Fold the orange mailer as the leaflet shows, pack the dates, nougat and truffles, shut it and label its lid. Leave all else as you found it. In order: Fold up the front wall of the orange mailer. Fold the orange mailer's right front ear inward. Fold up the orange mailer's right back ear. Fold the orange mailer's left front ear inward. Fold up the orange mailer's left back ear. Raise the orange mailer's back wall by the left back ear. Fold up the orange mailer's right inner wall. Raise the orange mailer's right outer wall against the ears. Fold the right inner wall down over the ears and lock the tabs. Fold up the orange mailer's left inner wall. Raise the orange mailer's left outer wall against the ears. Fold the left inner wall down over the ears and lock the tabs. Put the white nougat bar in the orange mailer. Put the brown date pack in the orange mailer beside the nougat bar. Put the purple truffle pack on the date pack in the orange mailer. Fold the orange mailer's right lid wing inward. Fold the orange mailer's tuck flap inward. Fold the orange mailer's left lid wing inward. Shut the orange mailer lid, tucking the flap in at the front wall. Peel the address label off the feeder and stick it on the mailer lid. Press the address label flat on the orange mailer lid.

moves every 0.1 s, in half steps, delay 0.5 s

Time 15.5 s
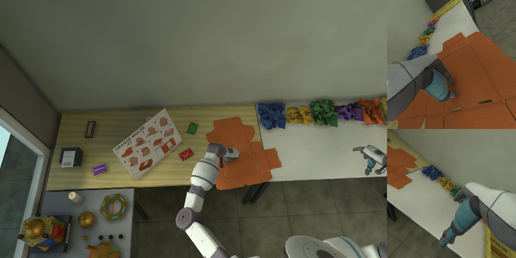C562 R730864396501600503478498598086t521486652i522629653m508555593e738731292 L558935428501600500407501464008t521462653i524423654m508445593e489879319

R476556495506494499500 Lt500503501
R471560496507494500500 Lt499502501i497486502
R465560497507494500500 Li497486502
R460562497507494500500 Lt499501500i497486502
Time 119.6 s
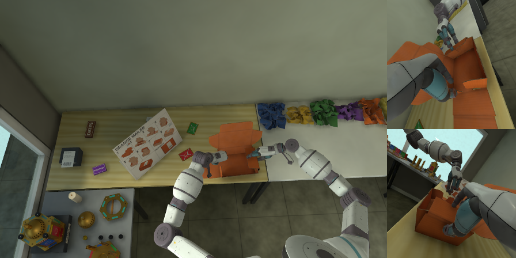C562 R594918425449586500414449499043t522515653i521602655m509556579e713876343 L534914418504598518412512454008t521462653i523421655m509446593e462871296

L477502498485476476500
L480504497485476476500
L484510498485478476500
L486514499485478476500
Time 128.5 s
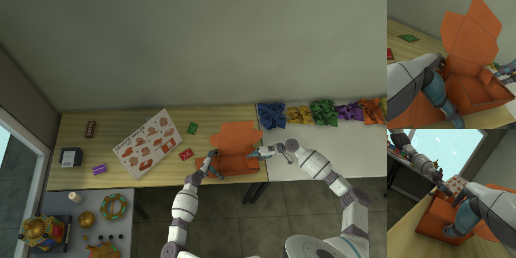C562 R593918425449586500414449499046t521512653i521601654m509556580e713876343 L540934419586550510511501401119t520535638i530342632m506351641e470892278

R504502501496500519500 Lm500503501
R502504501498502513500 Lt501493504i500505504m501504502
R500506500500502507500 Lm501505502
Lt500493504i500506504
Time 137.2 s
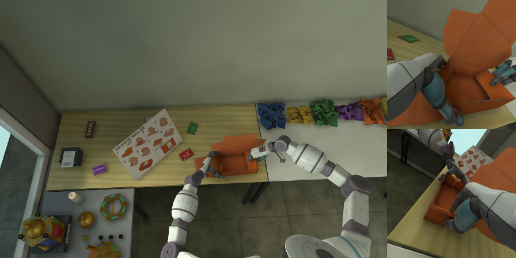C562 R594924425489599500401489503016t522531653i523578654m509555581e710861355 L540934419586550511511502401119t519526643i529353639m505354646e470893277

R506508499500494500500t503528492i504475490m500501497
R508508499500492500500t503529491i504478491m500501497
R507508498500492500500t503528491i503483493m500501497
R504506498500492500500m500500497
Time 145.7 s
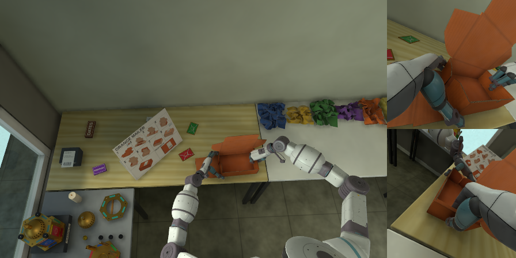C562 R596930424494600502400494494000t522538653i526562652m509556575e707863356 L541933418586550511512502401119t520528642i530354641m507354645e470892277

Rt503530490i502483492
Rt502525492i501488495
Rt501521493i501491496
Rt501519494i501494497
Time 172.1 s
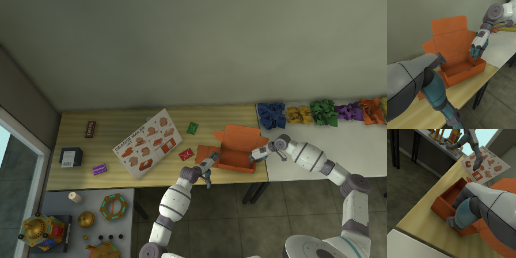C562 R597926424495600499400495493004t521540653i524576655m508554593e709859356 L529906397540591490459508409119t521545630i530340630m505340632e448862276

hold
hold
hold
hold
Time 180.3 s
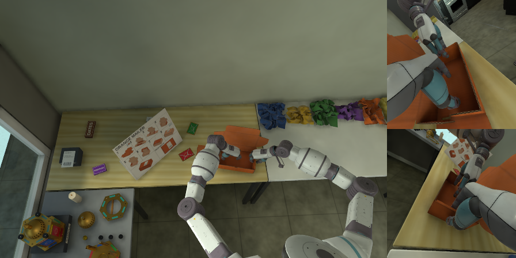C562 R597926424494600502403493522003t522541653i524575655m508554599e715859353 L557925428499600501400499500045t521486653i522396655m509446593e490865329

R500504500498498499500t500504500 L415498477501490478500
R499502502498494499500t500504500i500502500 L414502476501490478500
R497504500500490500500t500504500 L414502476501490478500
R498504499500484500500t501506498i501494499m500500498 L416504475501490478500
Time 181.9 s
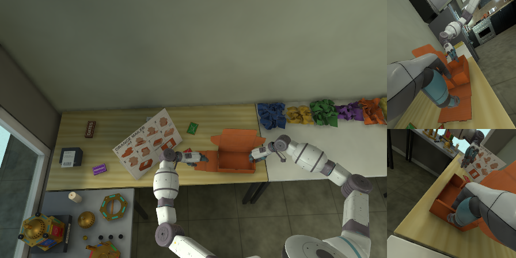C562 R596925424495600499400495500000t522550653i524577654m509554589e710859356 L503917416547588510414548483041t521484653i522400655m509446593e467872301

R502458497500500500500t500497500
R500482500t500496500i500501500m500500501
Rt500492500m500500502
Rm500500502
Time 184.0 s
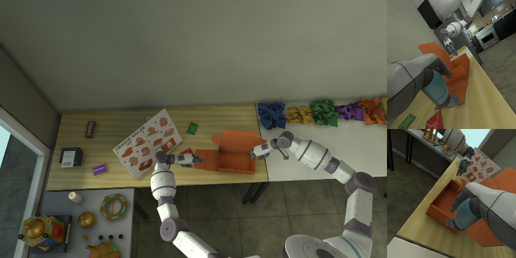C562 R597913423495600499400495500008t521538654i523578655m509554593e713854357 L498923417553584511417554484041t521484653i522400655m509446593e470872306

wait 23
R502500497 L504500498 B501501500
R506500495 L508500496 B502503500
R512500494 L512500494 B504505500
R515500494 L515502494 B506507500
R519500492 L517502490 B507509500
R523502490 L523502490 B508511500
R527502488 L525502486 B509512500
R526500485 L526500485 B510512500
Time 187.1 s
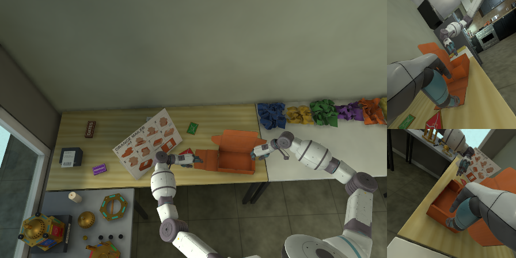C562 R598913423495600499400495500008t521538654i523578655m509554593e713853357 L498923417553584511417554484041t521484653i522400655m509446593e469873305

R525500486 L526500485 B510512500
R527500488 L527500488 B509512500
R527500488 L527500488 B509512500
R524500488 L524500488 B508511501
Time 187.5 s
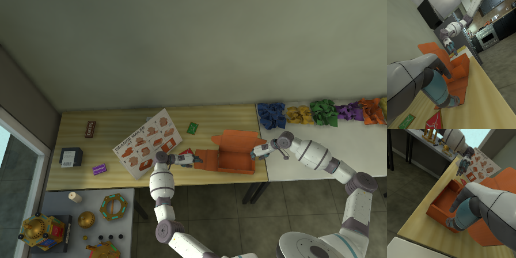C562 R597913423495600500400495500008t521538654i523578655m509554593e713853356 L498923417553584511417554484041t521484653i522400655m509446593e463876304

R520500490 L520500490 B507509501
R516500492 L516500492 B506507500
R514500495 L512498494 B504505499
R510502497 L508500496 B502503500
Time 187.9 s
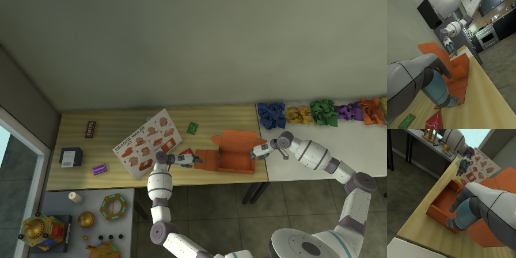C562 R597913423495600500400495500008t521538654i523578655m509554593e712852356 L498923417553584511417554484041t521484653i522400655m509446593e456878302

hold
R501498498
hold
hold
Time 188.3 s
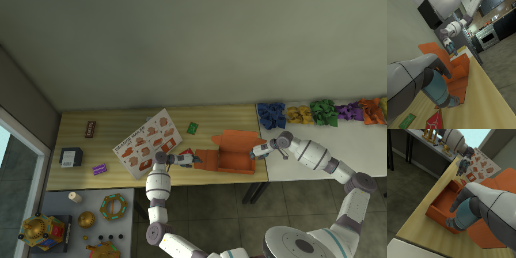C562 R597913423495600500400495500008t521538654i523578655m509554593e711852356 L497923417553584511417554484041t521484653i522400655m509446593e452879302

hold
hold
hold
hold
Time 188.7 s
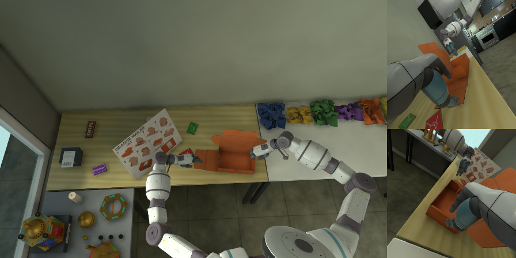C562 R597913423495600499400495500008t521538654i523578655m509554593e711852356 L497923416553584511417554484041t521484653i522400655m509446593e451879301

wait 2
R469480502501508498500t500501500i500499500 L500502507500502500500t500498500i499503500
R438464503500516497500t501506499i501495499m500500499 L499506512500504500500t500494500i500506500
R426470505499524494500t500502500i500498500m500500501 L498508516503504500500t500491500i500509500
R434494505500530493500t500504499i500496499m500500499 L497510518503504500500t500489500i501510500
R442526504502526494500t500508498i501492498m500500497 L498508519502504501500t500490500i501511500
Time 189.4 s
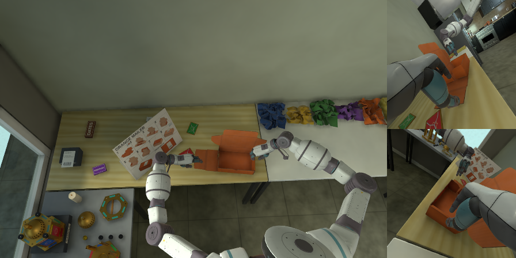C562 R597913423495600499400495500008t521538654i523578655m509554593e711852356 L497923417553584511417554484041t521484653i522400655m509446593e451879301

R446550502501520496500t499500500i500501500m500500501e462520517 L500504517500504500500t500491500i501505500
R459576502501512498500t500498501m500500501e464530511 L501508516500506500500t500498500i500505500
R468586503500508500500i499505501m500500502e470536503 L498506516t500497500
R480584503 L498508516502504501500i500504499
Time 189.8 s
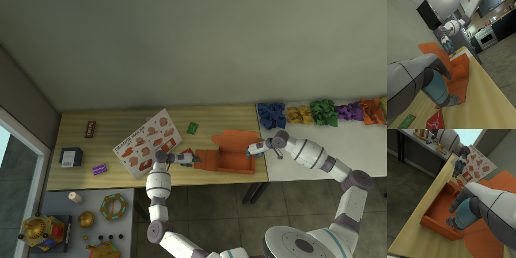C562 R586908424497600499401498513004t522541653i524575655m509554593e704851361 L497925419553584510417554486031t521478653i522407655m509446593e454879306

R488572499t500499500 L499506514502504501500t501490498i501510498m500500497
R496554499 L498506516502506501500t501500500i500499500m500500501
R500546497t500498500i500502500 L498508516t500496499i500503500m500500499
R500536500t500496500i499504500 L500508517502504501500t499504501i499495501m500500502
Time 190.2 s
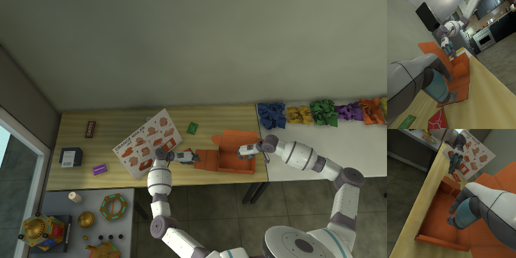C562 R575919425500600500403500525002t521542653i524575655m509554593e697857364 L497926422554584509417555489018t521469653i523415655m509446593e458878312

R500530500t500496500 L498506516502504501500
R501526498 L500506510t500503501
Rt499497500i499504501
R501526498500500500500t499496501i499505502
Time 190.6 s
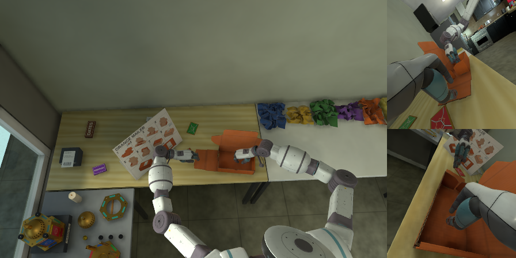C562 R573933425500600499403500526004t521541653i524575655m509554593e694863363 L496928426554584508417555493011t522465653i523420654m509446592e462876318

Ri499506502
Rt499496501i499507502
Ri499508502
Ri499509502 L498498506
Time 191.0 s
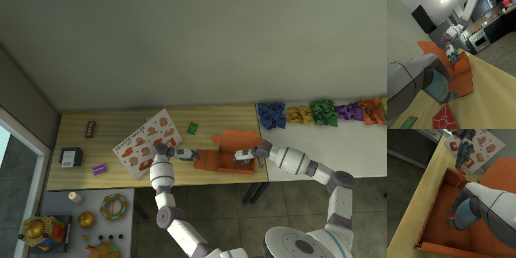C562 R573935425500600500404500526006t522539653i524576654m509554593e693863362 L496929428554584508416554495015t521467653i523417655m509446593e465875322

Ri499510502
Rt499495501 L500500507
Ri498511502
Ri498512502 L499500504
Rt499494502i498513502
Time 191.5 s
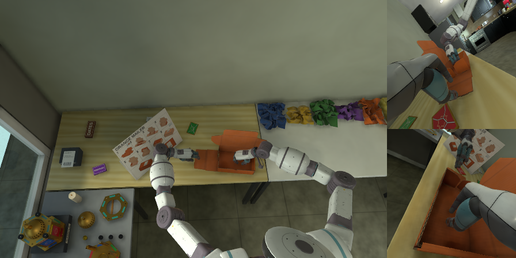C562 R573935425499600500404499527006t522538653i524575654m509554593e693863362 L496929428554584508416554495016t521468653i523417655m509446593e464875322

L496504505
Ri498514502 L494512505
Rt499493501 L492516504
L492520504
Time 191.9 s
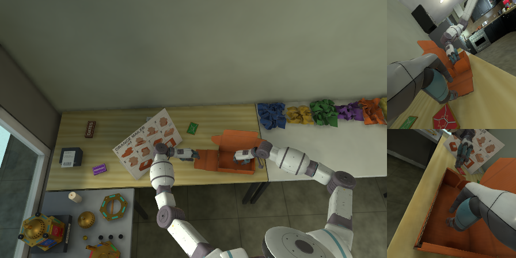C562 R573935425499600500404499527006t522538653i524576654m509554593e693863362 L496928428554584508416554495016t521468653i523417655m509446593e465875322

Rt499492501 L495520504
L498520503
Rt500500501i500502500 L499516504
Rt501505499i501496499m500500497
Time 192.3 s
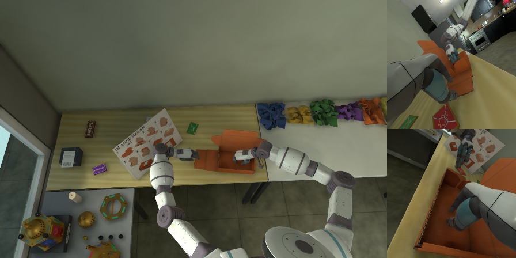C562 R573935425499600500404500526008t521538653i523580655m509554593e693863362 L496930428554584508416554495016t521467653i523417655m509446593e465874323

Rt501510498i501491498m500499496
Rt501511497i502488497 L500506503
Rm500500496 Lt499503500
Rt500496501i499507502m500500503 L505504504
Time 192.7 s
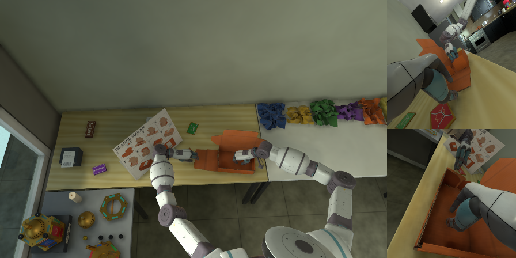C562 R573935425499600500404499526009t521538653i523580654m509554593e693863362 L495933428554584508416555495015t522467653i523417655m509446593e467875325

R497524500t499494502m500500503 L510502503
Rt499493502m500500503 L517500500
Rt499493502i498507502m500501502 L520500500
Ri498507502 L524502501
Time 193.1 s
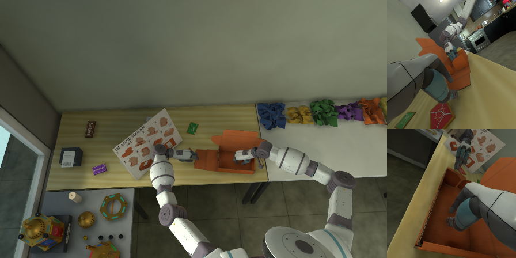C562 R573935425500600500404501527000t522541652i525571652m509554589e693863362 L495933428554584508416554495014t522466653i523417655m509446593e467875325

Ri498508502 L526502502
Rt499494501 L519502502t500499500e498502496
Ri498509502 L510504503t501497500e498498499
Rt499493501 Le500500503
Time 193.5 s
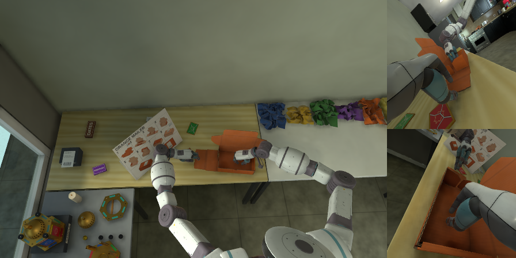C562 R573935425500600500404501526005t522539653i524575653m509554591e693863363 L497933428554584508416554495016t521468653i523417655m509446593e466876323

Rt499493502i498510503 Lt501494499
Ri498511503 Lt502493499
Ri498512503 L508506503t502492499
Ri498513502 L510504503t502491499
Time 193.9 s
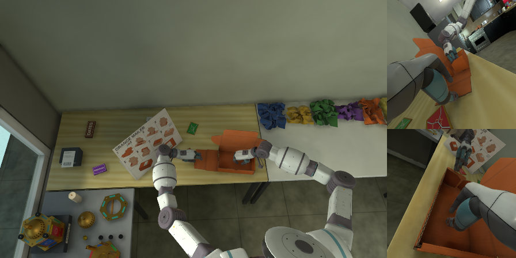C562 R573935425500600500404500526007t522538653i524576654m509555593e693863362 L501932427553584508416554495020t520472654i523417655m509446593e466877321

Rt499492501i498514502 L513500502
Ri498514502 L513498502t503489498
Rt499492501i498514502 Lt503487498
Lt503485498
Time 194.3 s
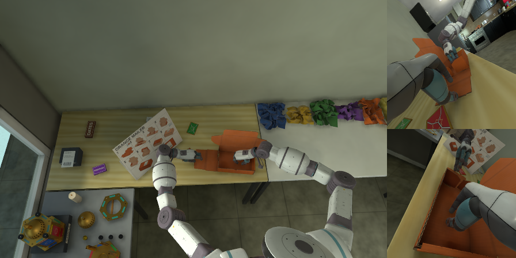C562 R573935425499600500404499526006t521538653i524575655m509555593e693863362 L501932428553584508416553495020t520472654i523417655m509446593e465877321

R500502503500500500500t499492502i497515502 L500502503500500500500t504484497
Lt504483497
Rt500497501i498510501 Lt503486497
Rt501504499i500499500 Lt500500501
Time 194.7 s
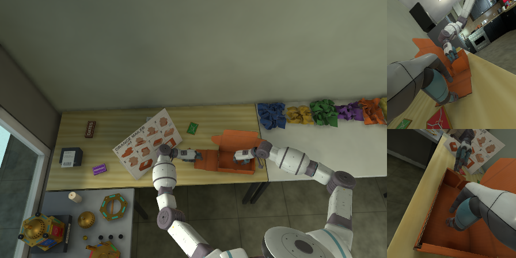C562 R573935425499600500404499526008t521537653i524576654m509555593e693863362 L501931427553585508415553495022t520474654i523417655m509446593e465877320

R501506498t501505498i501496499 Lt498508501
Rt501505499i501493499 Lt498509502
R501514498i501492499 L504496498498500499500t498507501
R504528495500500497500t500501500i501493499 L510486497498500496500
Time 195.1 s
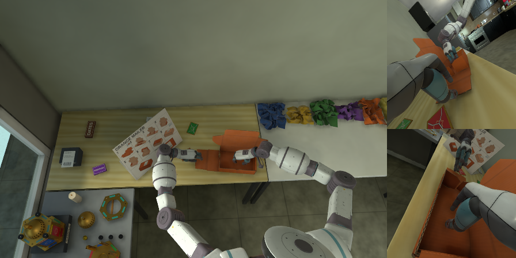C562 R573935425499600500404499526020t520531655i522589656m509555593e693863362 L502931428552585508415553495007t523459652i523417655m509446593e465877320

R505532494i501493499 L514476495
Ri501492499 L512474497
Rt500501500i501491499 L514472501
Ri501490498 L515472504
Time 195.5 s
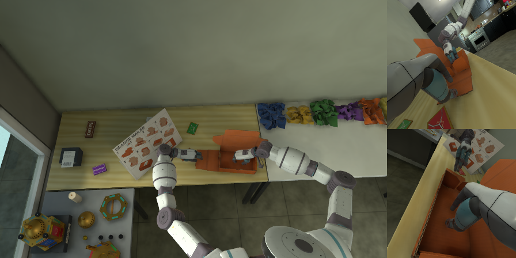C562 R572935425499600500404499526014t522536653i522586656m509555593e693863362 L501931428553585508415553495013t522465653i523417655m509446593e465877320

R508534493i501489498 L513480502
Ri502489498 L506490502
Rt501501500i502491498
Ri501490498
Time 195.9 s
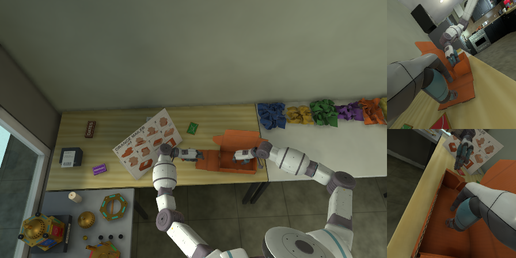C562 R572935425498600501404498527013t521536653i522585656m509555593e693864362 L504926427554584508416554494015t521467653i523417655m509446593e463877318

hold
hold
R505532496
Rt502500501i501495499 L501502506
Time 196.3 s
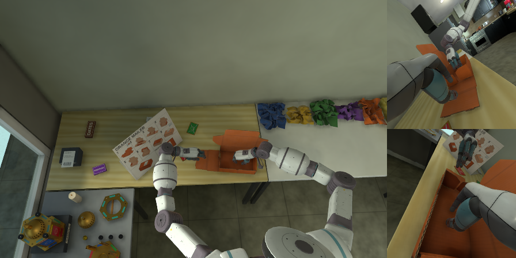C562 R572935425499600501404498527011t521537653i523582655m509555593e693864362 L506922426554584507416554494015t521467653i523417655m509446593e462877317

L501504506
Rt503500501i501496499
Ri500498499
Ri500501500
Rt503495501i499503501 L495504504
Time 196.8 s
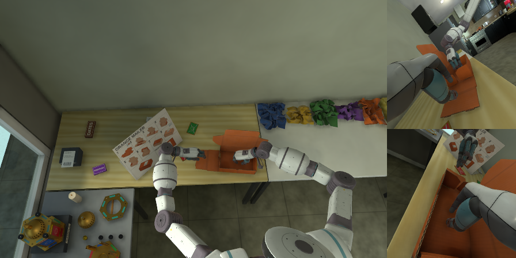C562 R572935425499600501404499527008t520537653i524577654m509555593e693864362 L506922426554584507416555494015t521467653i523417655m509446593e462877317

Rt503491501i499508501 L484514505
Rt503490501i498510501 L472526507
Rt503489501i498512501 L467534508
Rt503488502i498513502 L470534507
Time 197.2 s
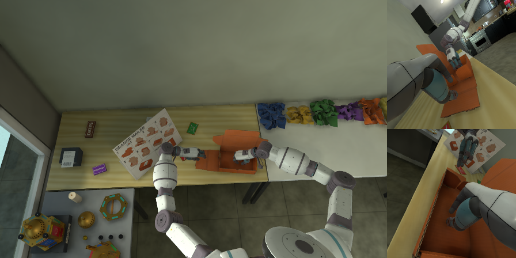C562 R573935425501600500404501527004t521540653i524574653m509555593e693863363 L506922427554584507416555495015t521467653i523417655m509446593e462877317

Rt504487502i498513502 L474534505
Rt504487503i498514503 L482534504
Rt504486503i498514503 L492530504
Rt502492502i498511502 L498526503
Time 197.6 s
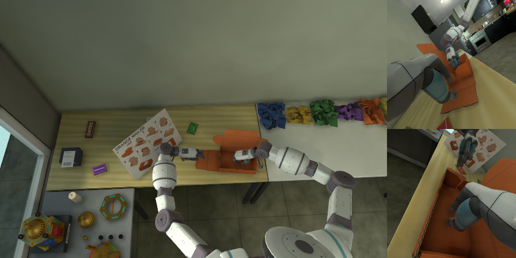C562 R573935425501600500404501526006t521539652i524575653m509555593e693864363 L503925427554584508416555495016t521467653i523417655m509446593e464877319

Rt500501501i499503501m500500498
Rt500506499i500497500m500499496 Lt500501500
Rt500508498i500495499 L500508503
Rm500500496 Lt501503500
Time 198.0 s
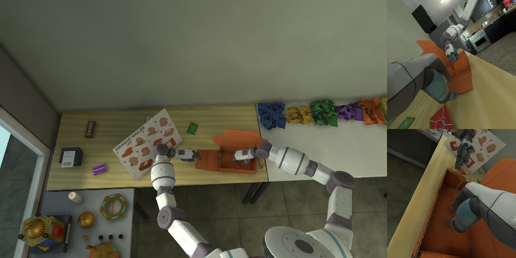C562 R573935425500600500404500526011t522536652i524579653m509555593e693864362 L498931427555583508417555494016t521467653i523417655m509446593e466876322

Rt500504500i500498500m500500496 L502506504
R504532495m500500496 L510506503
R502534497t500502500i500498500m500500496 L517506500t500504501e495504494
Rt500501500i500499500m500500496 L522506501
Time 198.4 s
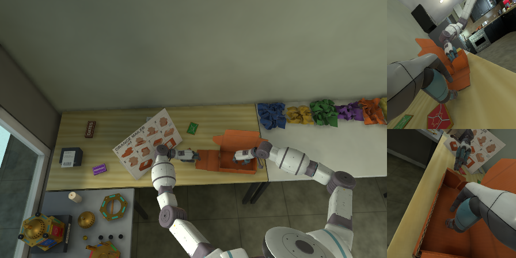C562 R573935425500600500404500527012t522535653i523580654m509554590e693864362 L498933427554584508416555495014t521465653i523417655m509446593e467876323

Rt500499500i500500501 L519506502t500504501
Rt500498501i500502501m500501499 L522508501
Rt500497501m500500502 L520508500
Ri500504501m500500503 L516508502t501503501
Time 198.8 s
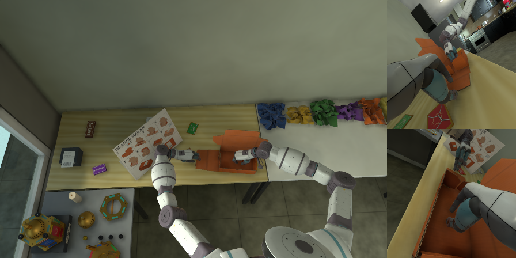C562 R573935425499600501404499527007t522539652i523579653m509554585e693864362 L499933428554584508416554495014t521466652i523417655m509446593e467877322

Ri499504501m500500504 L513506502
Rt499496501m500500504 L512500504t502499501
Rm500500504 L510492503t503497500
L510484503t503495500
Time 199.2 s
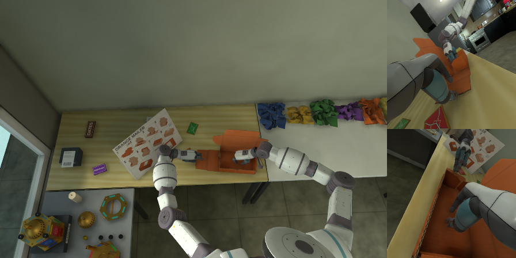C562 R572935425499600500404499527008t522538652i524578653m509555582e693864362 L502933427554584508416554494017t521468653i523417655m509446593e466878320

Ri499505501m500500502 L508482503t503491499
Rm500500502 L508488503t504489499
Lt504487498
Lt504486498
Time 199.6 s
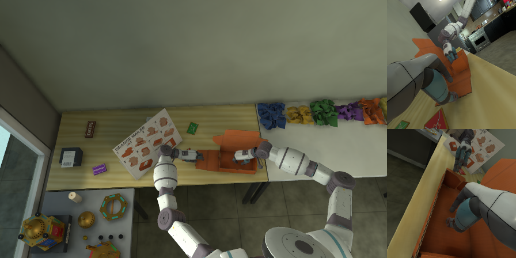C562 R572935425500600500404499527008t522538652i524578653m509554587e693864362 L504932427553584508416554494022t520474654i523417655m509446593e465878320

Lt504484497
Ri499504501 L508502503t505483497
Rt499497501m500500499 L513492502t505483497
Rt500497501i500503501 L519482502t505482497
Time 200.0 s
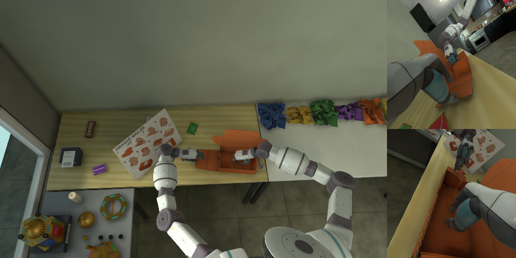C562 R572935425500600500404500527008t522538652i524578653m509554590e693864362 L504928427553584508416554495024t520476655i523417655m509446593e464878319

Rt500498501m500500498 L523480502t505481496
L526482502t505481496
Rm500500498 L529484501t505481496
L533486502t506481496e495502494
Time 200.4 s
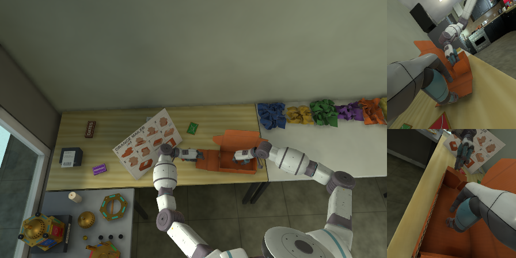C562 R572935425500600500404500527008t522538652i524578653m509554590e693864362 L504928427553584508416554495021t520473654i523417655m509446593e464878319

Ri499503501 L536490502e498504493
L534496501
Rt500497501 L523500502500500497500t503496499
Lt502502501
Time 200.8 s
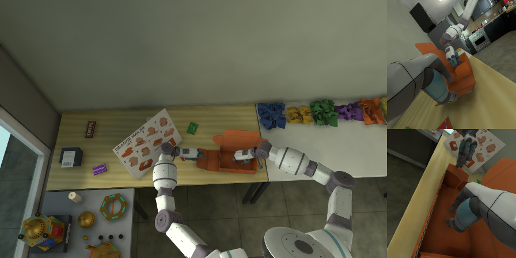C562 R572935425500600500404500527008t522538652i524578653m509554588e693864362 L506922427552585508415553495018t521470653i523417655m509446593e462877317

Lt500506502
Lt499508502
Lt499510502
Lt499510502
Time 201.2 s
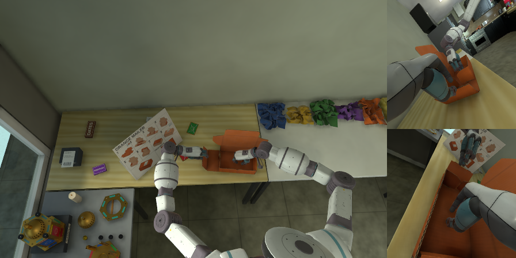C562 R573935425500600500404500527008t522538652i523579653m509554587e693864362 L511919427553585508416553495001t524453650i523417655m509446593e461877317

Rm500500501 L503510502498500499500t499510502
Lt499509502
Lt499507502
Ri500503501 Lt500505502
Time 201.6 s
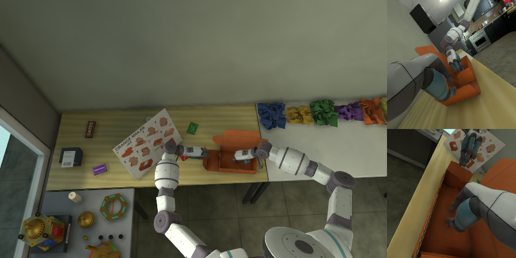C562 R572935425500600500404500527008t522538652i524579653m509554587e693864362 L511918427553584508416554495006t524457651i523417655m509446593e461877316

Lt500503501
hold
hold
Lt500499500
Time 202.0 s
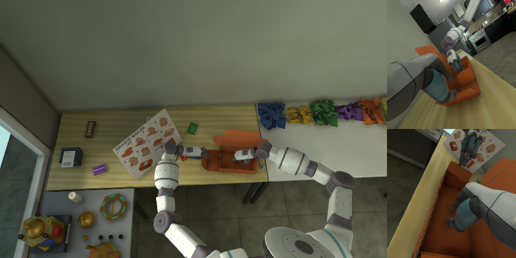C562 R572935425500600500404500527008t522538652i524579653m509554588e693864362 L511918426553584508416553495015t522467653i523417655m509446593e461877316

L513510502498500499500
L529502501499500504500t501497500
L544498501498500509500t501497500
L552502501498500509500t501497500
